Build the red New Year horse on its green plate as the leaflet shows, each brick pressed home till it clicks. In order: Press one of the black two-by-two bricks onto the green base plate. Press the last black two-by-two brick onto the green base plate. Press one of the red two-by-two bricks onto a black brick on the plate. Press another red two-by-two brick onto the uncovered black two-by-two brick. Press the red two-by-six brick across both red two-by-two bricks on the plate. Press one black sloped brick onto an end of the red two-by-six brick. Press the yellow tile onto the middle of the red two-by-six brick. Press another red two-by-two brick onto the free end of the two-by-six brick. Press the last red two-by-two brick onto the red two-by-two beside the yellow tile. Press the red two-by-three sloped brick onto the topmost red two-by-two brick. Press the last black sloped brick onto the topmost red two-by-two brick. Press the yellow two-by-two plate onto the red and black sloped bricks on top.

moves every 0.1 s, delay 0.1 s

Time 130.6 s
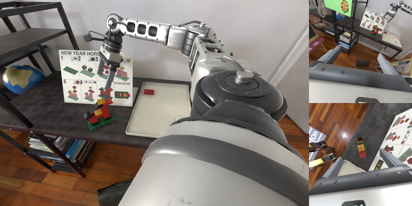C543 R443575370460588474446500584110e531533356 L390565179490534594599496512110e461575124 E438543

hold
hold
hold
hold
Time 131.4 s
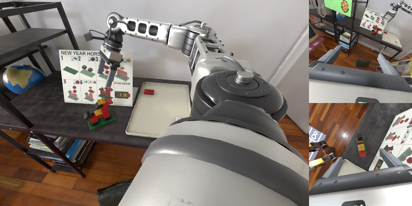C543 R443575370460588474445500584110e531533356 L390565179490534594599496512110e461575124 E438543

done
